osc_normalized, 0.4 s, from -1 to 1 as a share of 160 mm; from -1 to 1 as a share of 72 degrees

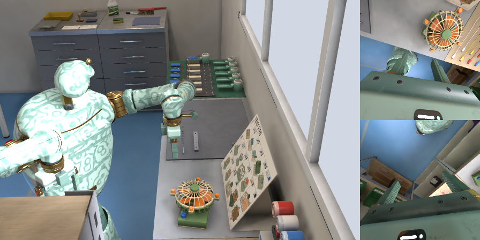R 379 -259 277, 0 0 -100, 0 100 0, 110. L 477 184 255, 0 1 -100, 69 -72 -1, 60. Base. Camera 1301 -754 1113, -56 66 -50, 78 63 -3

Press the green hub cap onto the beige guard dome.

done
